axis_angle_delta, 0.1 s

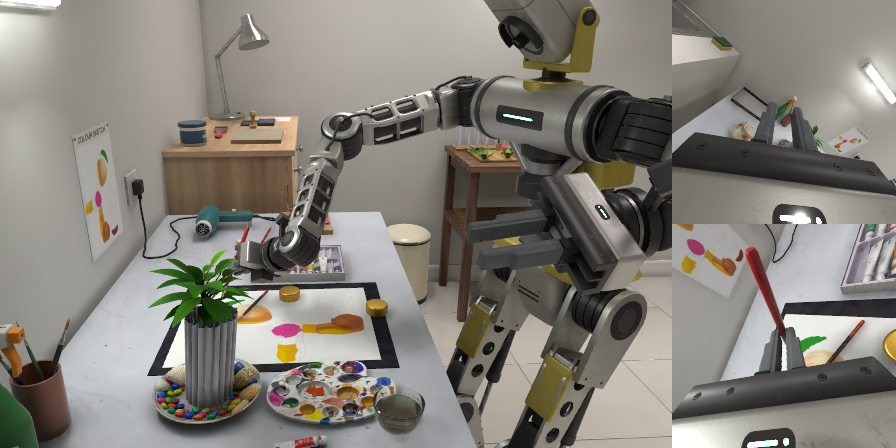R 587 -285 95, 44 -77 -46, -86 -21 -46, 8. L 497 396 386, 96 -28 -10, -20 -86 47, 22. Base. Camera 812 762 572, -38 -86 -34, -91 40 0

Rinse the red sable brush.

right position: 0.0 0.0 0.9; gripper: 0.0
left position: 0.0 0.0 0.0
base: 0.0 0.0 0.0
